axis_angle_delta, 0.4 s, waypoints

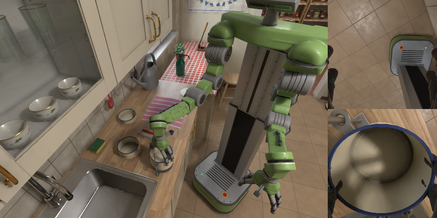R 578 -130 91, -2 0 -100, -1 100 0, 119, tips 19 -70 146, 18 65 148, -18 66 147, -18 -68 147. L 415 330 136, 0 0 -100, 0 -100 0, 126, tips 18 74 147, 18 -74 147, -18 -74 147, -18 74 147. Base. Camera 910 357 940, -45 -60 -66, -77 64 -5

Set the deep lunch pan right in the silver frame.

right position: 0.1 0.0 -1.4; rotation: 0.27 -0.96 0.03 0.4; gripper: 10.5; thumb: 0.0 1.3 0.4; index: 0.1 -2.7 0.3; middle: 0.1 -3.0 0.3; ring: 0.1 3.4 0.4
left position: 0.0 0.0 0.0; rotation: 0.65 -0.75 -0.14 0.1
base: 0.0 0.0 0.1
